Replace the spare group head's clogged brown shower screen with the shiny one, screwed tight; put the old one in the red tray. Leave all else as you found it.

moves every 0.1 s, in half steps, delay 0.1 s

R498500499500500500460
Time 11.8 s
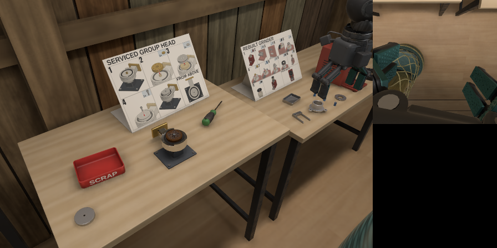C538 R604601416500600500594500534112e713524370

R484508511500504500460
R460522529500510500460
R435536546500518500461
R417546556500522500500e403472564
R411550562500524500500e395482569
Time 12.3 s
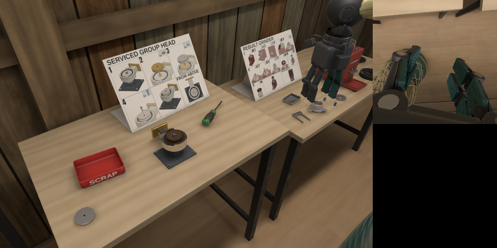C538 R591608426500600499597500523060e697517381

R412552565502526501500e392490566
R409552565503526502500e392496562
R409552565503524502500e392504559
R409552565502524501500e392512555
R409552565502526501500e391520552
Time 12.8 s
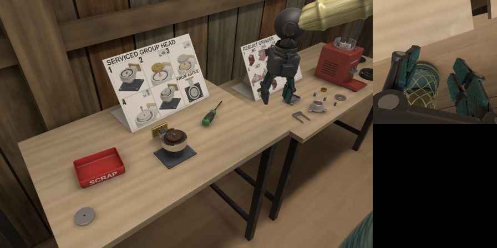C538 R566623444501600499600499499060e666517398

R408552567503526502500e394526549
R409550565503524502500e394530544
R407550564502524501500e394538540
R410550564502524501500e397546536
R409552565503526502500e397550532
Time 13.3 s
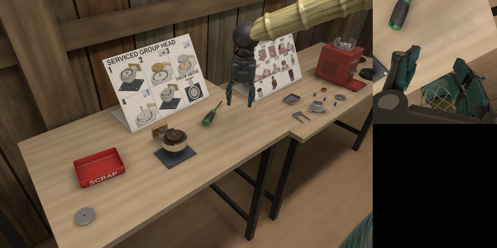C538 R541638462501600499597499475060e636527410

R411552566503526502500
R418548559502522501500
R431538549502518501500
R456522532503512502500
R483508513503506502500
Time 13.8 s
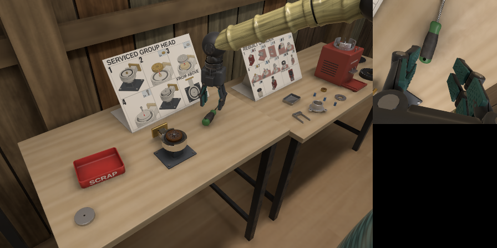C538 R522649476501600499591499458060e612540415

Re503504502
hold
hold
R499504502500500500490
R498520503
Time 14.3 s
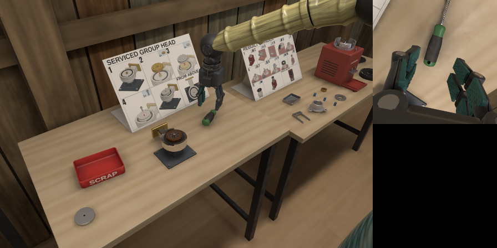C538 R521650477500600500590500457060e612541416

R497542508
R495558511502500501500
R495562511e488540511
R498558506e491540511
R501544503e493528507
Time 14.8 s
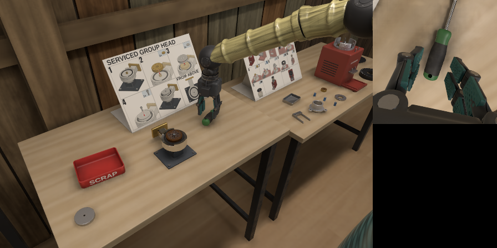C538 R521664479500600500590500457050e608551418

R500522500
hold
hold
hold
R500502500
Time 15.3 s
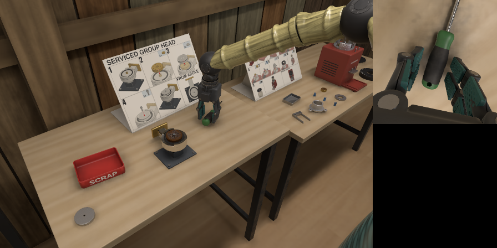C538 R521667479500600500590500457050e608552418

R500506500
R498508499
R498510499
R500512500
R500512500
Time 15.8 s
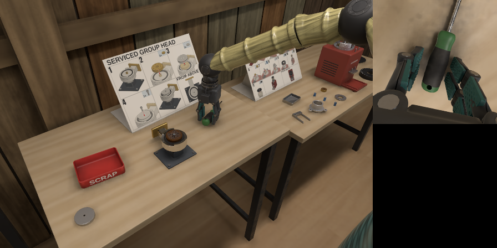C538 R521670479500600500590500457050e607554419

R500510500
R498508499
R500500500
hold
hold
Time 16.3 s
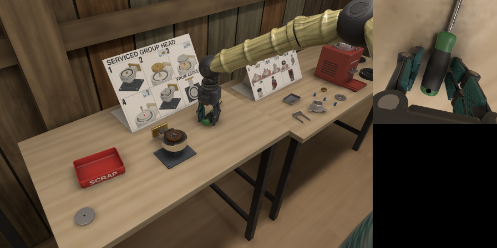C538 R521671479500600500590500457050e607554419

hold
R498500499
hold
R498500499500500500460
R498498499500500500460
R498498499500500500460
R500500500500500500467
R500500500
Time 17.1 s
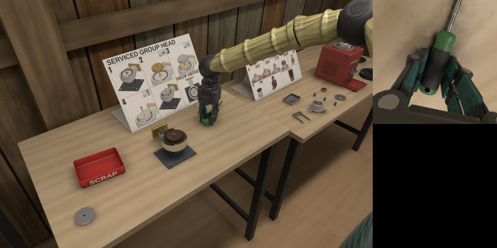C538 R521671479500600500590500457032e607554419

hold
hold
R499478497
R499454490495500504507
R500430469479500510500
R503418450463500517500e566500508
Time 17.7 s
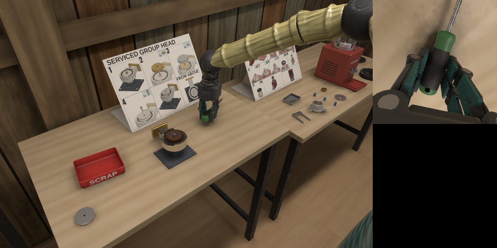C538 R520662476496600494590501457032e611550418

R508416443451500521500e575520512
R510424443446500525500e571534514
R512430448443500526500e562544514
R514434455443500526500e554552513
R517440461445500527500e546558513
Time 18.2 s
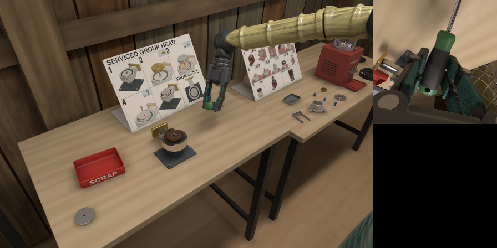C538 R523641461475583449590500456032e629558421

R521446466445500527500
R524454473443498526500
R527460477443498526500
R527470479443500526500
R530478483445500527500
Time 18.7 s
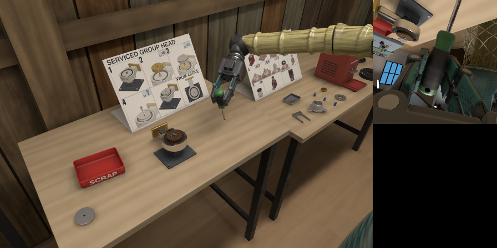C538 R530629454460540417590500456032e639574424

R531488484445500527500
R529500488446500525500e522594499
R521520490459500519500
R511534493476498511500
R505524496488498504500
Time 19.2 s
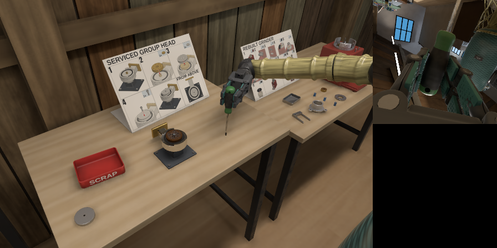C538 R537631451456497410590500456032e643594423

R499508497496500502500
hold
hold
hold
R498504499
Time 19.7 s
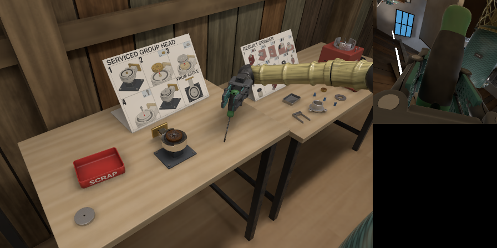C538 R537632451456495410590500456029e643595423

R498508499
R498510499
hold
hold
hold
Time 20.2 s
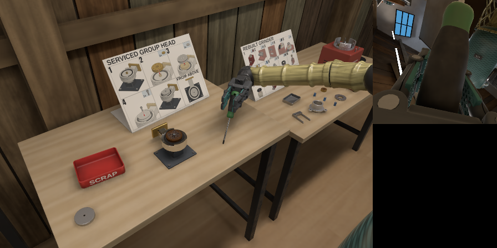C538 R537633451457495410590500456029e643596423

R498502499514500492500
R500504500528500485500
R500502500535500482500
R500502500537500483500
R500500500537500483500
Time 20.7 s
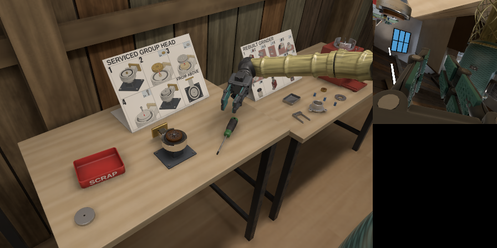C538 R536634451458521412590500457029e644585423

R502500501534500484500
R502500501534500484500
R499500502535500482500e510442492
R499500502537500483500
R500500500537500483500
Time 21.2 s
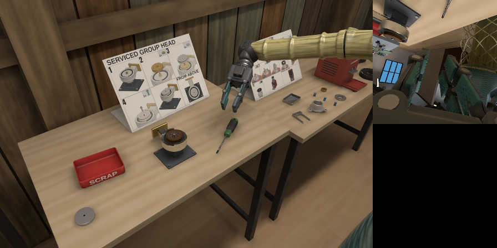C538 R537635451464555425590500457029e647569422

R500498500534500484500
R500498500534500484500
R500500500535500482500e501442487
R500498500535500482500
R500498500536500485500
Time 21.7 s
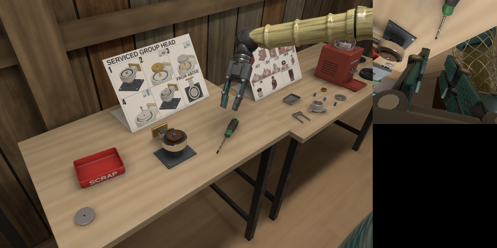C538 R537635452475581447590500457029e647552418

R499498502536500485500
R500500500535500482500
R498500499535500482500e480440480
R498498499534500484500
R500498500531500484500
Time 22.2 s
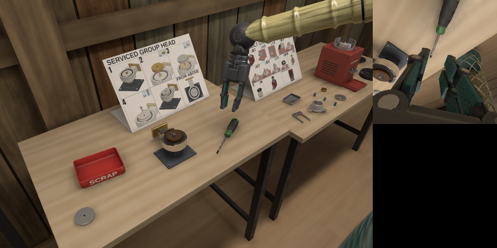C538 R537635452489597477590500457029e643535413

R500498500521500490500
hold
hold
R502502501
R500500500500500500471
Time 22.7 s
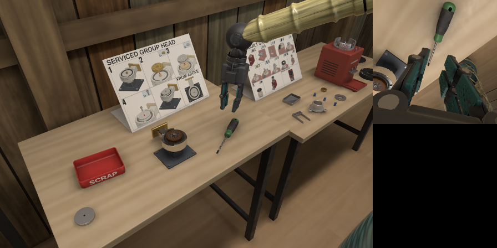C538 R537635452493599486590500457029e640530411

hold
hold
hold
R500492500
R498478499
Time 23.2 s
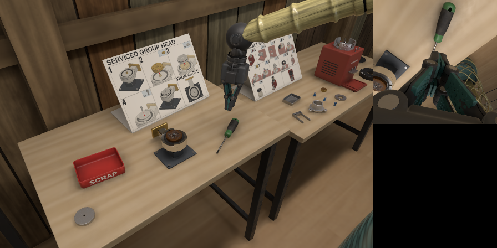C538 R537635452493599486590500457000e640530411

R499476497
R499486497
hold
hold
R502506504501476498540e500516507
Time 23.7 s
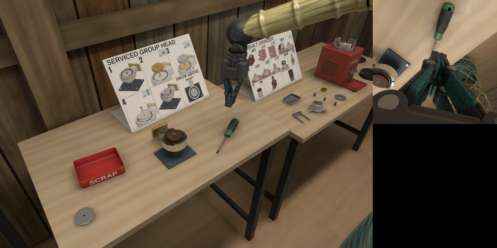C538 R537632452493599486590500457000e640528410

R505512508503450499540
R505520510503432499540
R507524511503420499540e494534517
R505524510504416500520e497536517
R507524511504414500500e497530512
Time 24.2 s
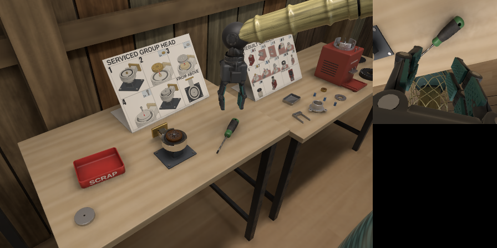C538 R539637455502599487598501521060e639537414

R509522513506414502500e501526510
R506522513506416502500e505528510
R506522513503414502500e508528510
R507524511503414502500e511528509
R507522511502414504500e515526507
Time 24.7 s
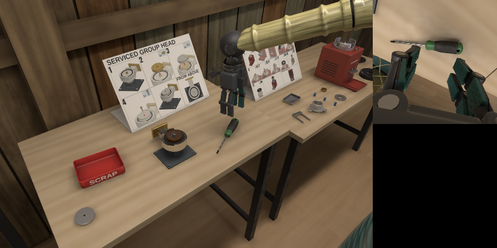C538 R541643458507600496550500586060e641544417

R507524511502414504500e516528508
R506522513501414506500e519528507
R507524511500414504500e519532507
R507524511500416504500e517532506
R506522513500414504500e517532506
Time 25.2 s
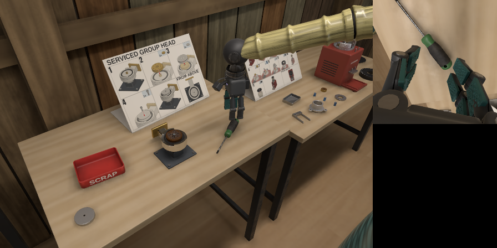C538 R543650462504600501470500595060e646553419

R505522510498414503500e517534506
R505522510498418503500e516530505
R505520510498428503500e511528505
R505516508499442502500
R502508504500468500500
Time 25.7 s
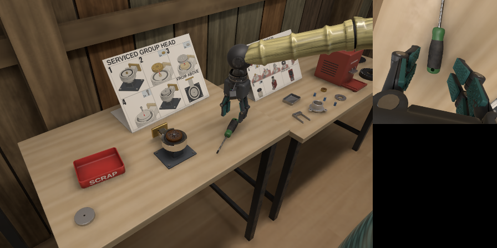C538 R544656465500600500414500551060e649560420

R500500500
R498498499500500500500
hold
R500502500500500500490
R499518497500498500500
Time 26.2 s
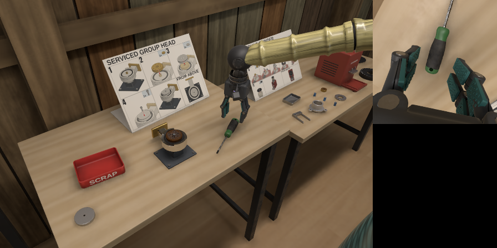C538 R544656465500600500412500547060e649561420

R498534496
R497544498500498500500e497526505
R498550499
R501546498500498500500
R498536499
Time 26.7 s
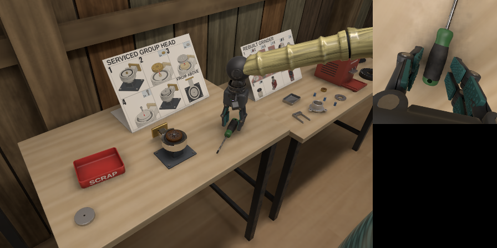C538 R544668465500600500411500546050e647566421

R498520499
hold
hold
R501498498502500501460
R500498500500500500460
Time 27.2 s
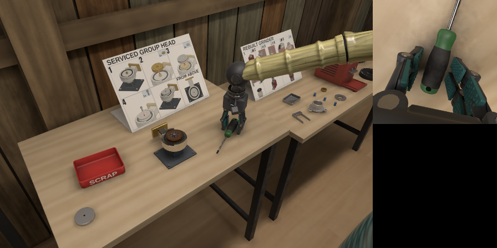C538 R544671465500600500411500545050e647567422

R500500500500500500460
R498500499500500500466
hold
hold
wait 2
R501474503503500499500e507490497
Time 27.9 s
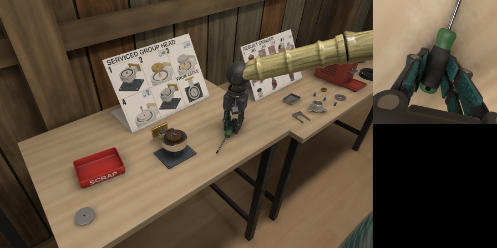C538 R544670465500600500411500546032e647567422

R501444506509500496507e506470494
R504418517528500485500e489430488
R505406527547500475500e465408485
R500406526554500470500e451402481
R497416519557500470500e436408478
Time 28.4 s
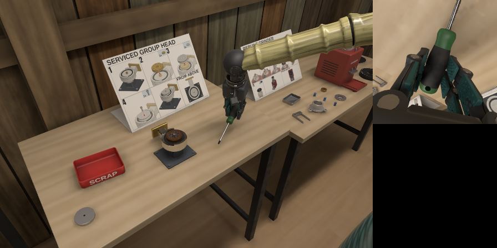C538 R545650470515594530411500545033e642549418

R493424512560502469500e422418477
R488430504560502469500e413430476
R484438495560500469500e402440476
R483448489558500468500e393452475
R479458484560502469500e378470475
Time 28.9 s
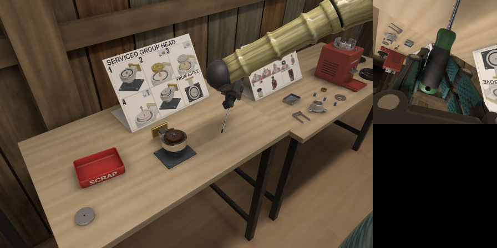C538 R542632471537557574411500545033e619531412

R477468481560502469500e373488476
R476480478560502469500e368508476
R476494475557502470500e366526477
R478518479544500476500e374532475
R485532486531500484500e391530474
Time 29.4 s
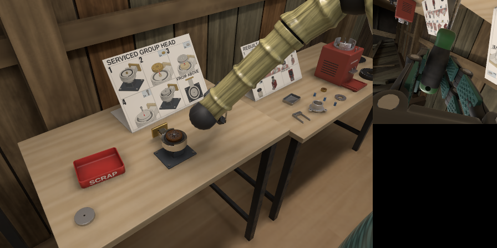C538 R536629465545503589411500545033e585533405

R493522493517500492500e435522483
R498508496
hold
hold
hold
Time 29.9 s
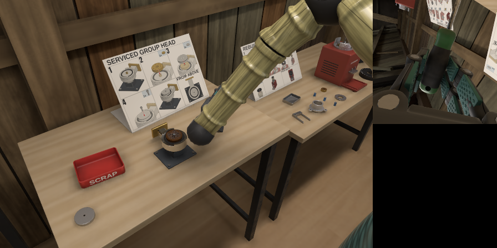C538 R536632465545495589411500545033e577535403

R498504499e490502496
R500510500e484500492
R500510500e484502492
R498510499e484502492
R498510499e484500492
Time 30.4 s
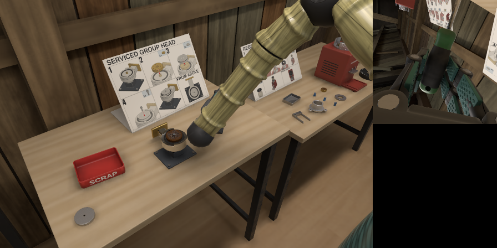C538 R535634465545495589411500545033e573536401

R501510498e483504494
R501510498e484502492
R500500500e503500502
hold
hold
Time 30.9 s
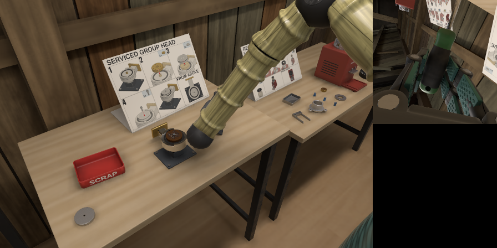C538 R535635465545495589411500546033e572535401

hold
hold
hold
R500502500486500508500e501468484
R498504499470500514500e518452483
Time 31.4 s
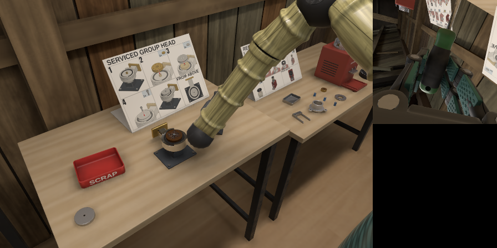C538 R535635465545499589411500545033e572533399

R498504496463500517500
R501504498463500517500
R503504502465500518500
R502504501465500518500e575480519
R500504500464500515500
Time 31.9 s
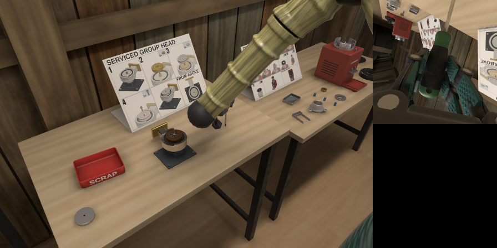C538 R535635464543535583411499546033e588524401

R502504501463500517500
R502504501465500518500e577496520
R502502501466500516500
R502502501466500516500
R500502500465500518500
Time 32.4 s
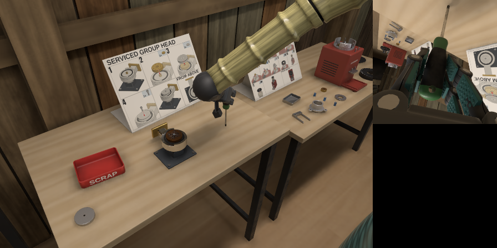C538 R535635464534566567411500546031e607522406

R502502501465500518500e573518520
R502502501465500518500
R502502501466500516500
R500502500465500518500e561532520
R499500502465500518500
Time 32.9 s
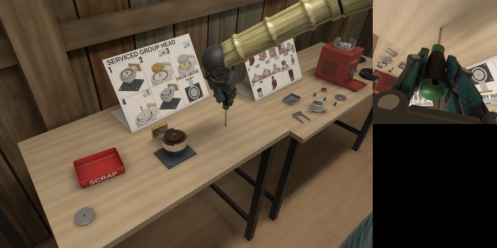C538 R535635464521589541411500546031e625528411

R502500501465500518500
R502500501465500518500
R500500500469500516500e543546518
R500500500481500512500
hold
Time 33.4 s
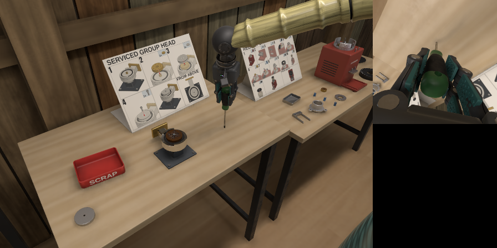C538 R535635464507599514411500546031e637538415

R500502500500500500500
hold
R500500500500500500490
hold
hold
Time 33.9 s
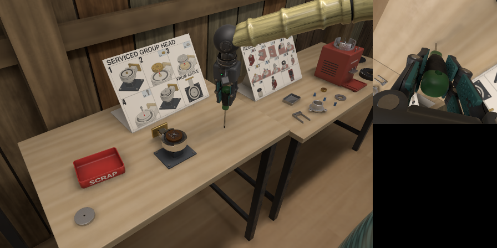C538 R535635464507599514411500546031e637538415

hold
R500494500
R500480500
R500476500
R498484499
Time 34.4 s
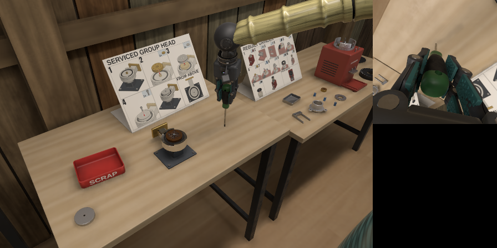C538 R535632464507599514411500546030e637536414

hold
hold
hold
R494474494
R484448488500502500500
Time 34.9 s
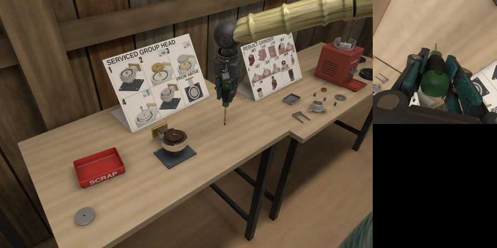C538 R535630464507599514411500546030e637535414

R459428472497508501500e474472488
R433420456494512501500e455470488
R419420449494512501500e443466485
R414424445496514502500e438466482
R409442438495514504500e432472483
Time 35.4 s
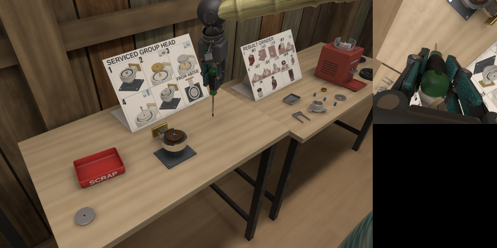C538 R517609452507599509416500555030e625526409

R405460433495514504500e427480485
R400480430495514504500e421490486
R401494432495514504500e420498487
R419504444495510504500
R443506459498508503500
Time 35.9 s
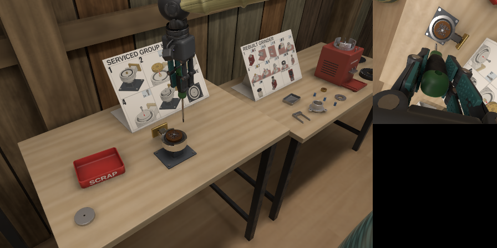C538 R491604434505600504424501565030e604523406

R472506477
hold
hold
hold
Re503510507
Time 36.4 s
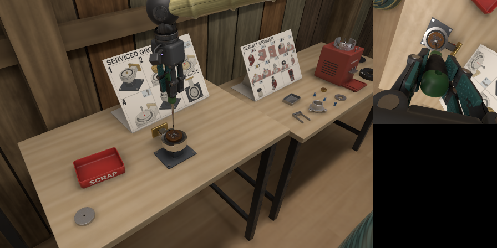C538 R488605432504600504425500566030e601523405

Re508528517
R500500500e512546526
R500500500e514554530
Re511558531
Re508560529
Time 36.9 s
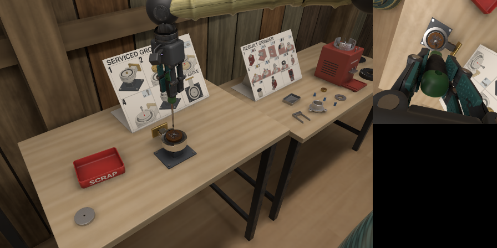C538 R488604431504600504425500566030e604535411

Re507560526
Re504562524
Re503562521
Re500562519
Re498566518
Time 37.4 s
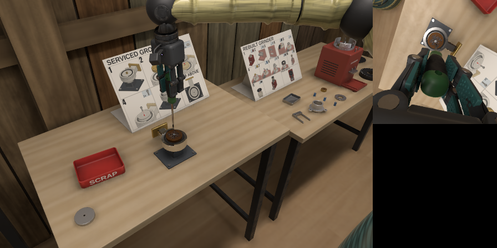C538 R488605431503600504425500566030e605552418

R500500500e493562515
Re497538508
hold
hold
R502498497499544502500e506440487
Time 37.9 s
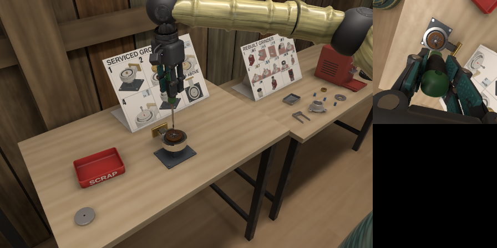C538 R488605431504600504425500566030e604561420

R504500498499588502500e507412478
R504494498499602502500
R502498497500602500500e501474491
R501498498500602500500
R502500497500602500500e500484496
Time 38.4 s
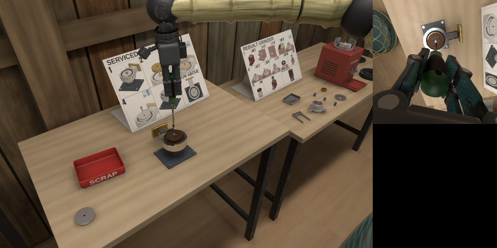C538 R488605431505600499508500600030e605546416

R502496494500602500500
R499498494500602500500e503478492
R498498496500602500500
R498500496500602500500e504480493
R498498496500602500500
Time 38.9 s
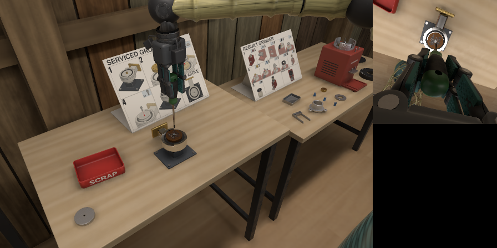C538 R488605430502600496588500548030e605540414

R499500497500602500500e505472489
R498496496500602500500e505472489
R497498498500602500500
R496498500502604501500e502464485
R497498498502602501500
